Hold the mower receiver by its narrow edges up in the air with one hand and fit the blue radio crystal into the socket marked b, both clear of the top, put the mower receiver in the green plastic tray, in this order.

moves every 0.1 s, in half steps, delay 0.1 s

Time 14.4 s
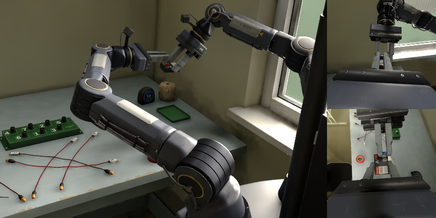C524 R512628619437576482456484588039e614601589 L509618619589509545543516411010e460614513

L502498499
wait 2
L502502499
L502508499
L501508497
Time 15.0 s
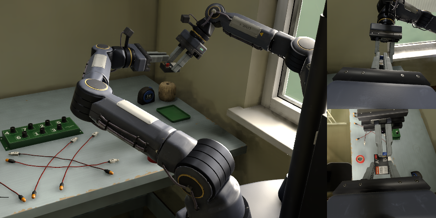C524 R512628619437576482456484588039e614601589 L509619619589509545543516411010e460614514

L501506497
L502504499
L502506499
L502506499
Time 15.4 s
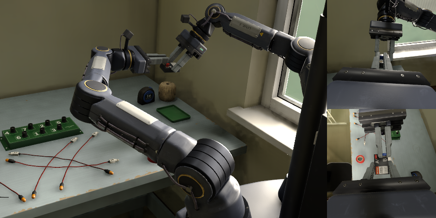C524 R512628619437576482456484588039e614601589 L508621619589509545544516411010e460615514

L499508498
L499508498500498500500
L499508498
L499510498
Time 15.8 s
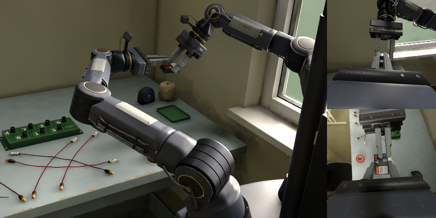C524 R512629619438576482455484588039e613601589 L508622619589508546544516412010e460616514

L500512500
hold
L499508498
hold
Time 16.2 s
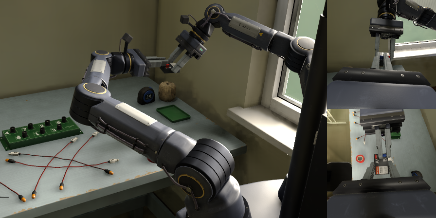C524 R512629619438577483456484588039e613601589 L508623619589508546544516412010e460617514

hold
L501498497
L502490496
hold
L503496498
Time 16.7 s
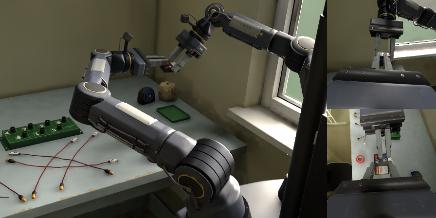C524 R511628619437576482455484588039e613601589 L508622619588508546544516412010e460616513

hold
hold
L503496498500500500510
L503496498500500500505
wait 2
L501498497
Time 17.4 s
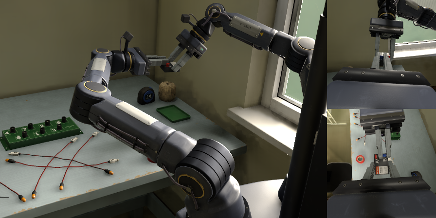C524 R512628619437576482456484588039e614601589 L508622619588509546544516412015e460616513

hold
hold
L490498492
L477496486
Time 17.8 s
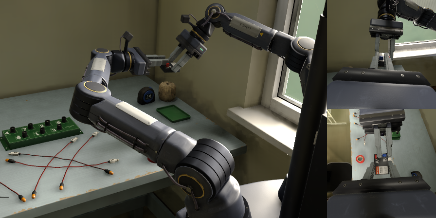C524 R512628619437576482456484588039e614601589 L508622619588509546544516412015e460616513

L463502479
R502500499 L456510476
R503508505499504498500 L461514480
R505520516498508497500 L477510486
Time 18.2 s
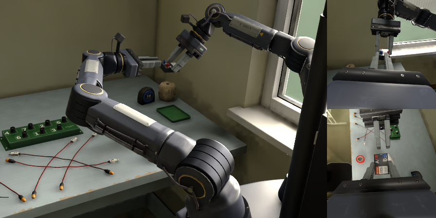C524 R512629619437576482456484588039e614601589 L500623615588509546544516412015e458616510

R509538530498516497500 L490506492
R512552542497524495500
R516564556494530494500
R516572566494532494500
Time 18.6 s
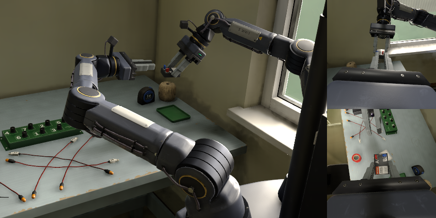C524 R513637625438578488466487593039e614604590 L497625613588509546544516412015e457618508

R516574570494534494500
R519576571494536494500
R519574568495536496500
R518576566495536496500
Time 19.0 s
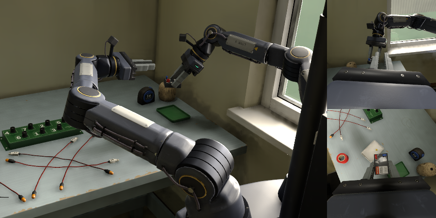C524 R516653641440580499490494599039e613611592 L497625613588509546544516412015e457617508

R515578561495536496500
R513574554496534498500
R512572545497534499500
R511568536497532499500e484526501
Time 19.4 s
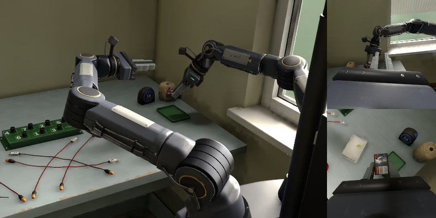C524 R519670655444582511516498599039e609619594 L497625613588509546544516412015e457617508

R508558523498524501500
R505548511500514500500
R505536504500506500500
R503522501
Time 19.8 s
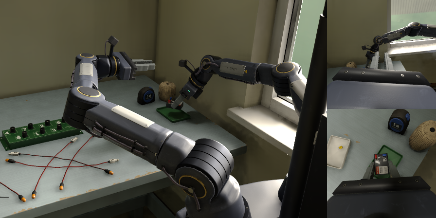C524 R520684661447582520534499594039e607624594 L497625613588509546544516412015e457617508

R502508499
hold
hold
hold
R498514504
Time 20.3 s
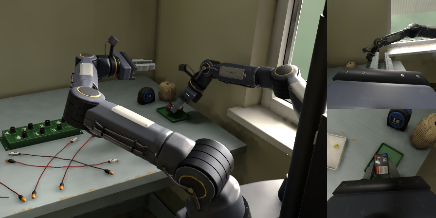C524 R520687661447582520535499594039e607626594 L497625613588509546544516412015e457617508

R494528509
R494526506
R498510501
R502504499
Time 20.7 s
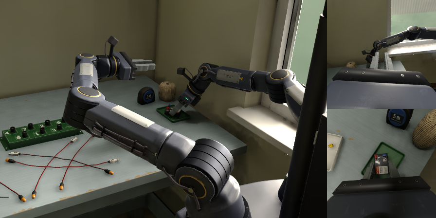C524 R519692663447582520535500594039e603630594 L497625613588509546544516412015e457617508

R503500498500502500500
hold
hold
R502500499500500500510
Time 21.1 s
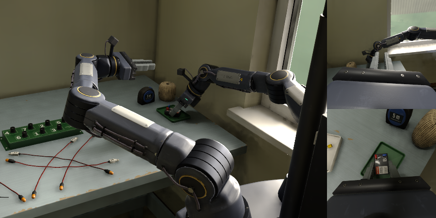C524 R519692663447582520535500593039e603631594 L497625613588509546544516412015e457617508

hold
hold
hold
hold
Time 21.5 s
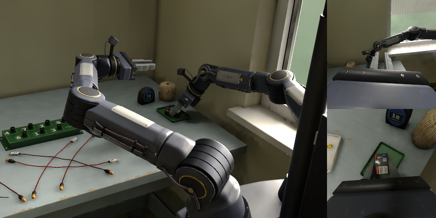C524 R519692663447582520535500594041e603631594 L497625613588509546544516412015e457617508

hold
R502494496
R502486496
R504474495
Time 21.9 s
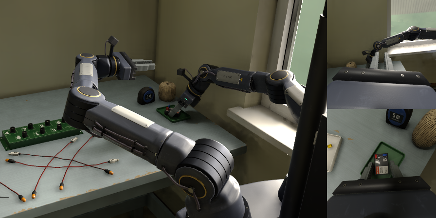C524 R519692663447582520536500593049e603631594 L497625613588509546544516412015e457617508

R507458489
R513444480
R520438471
R524438466
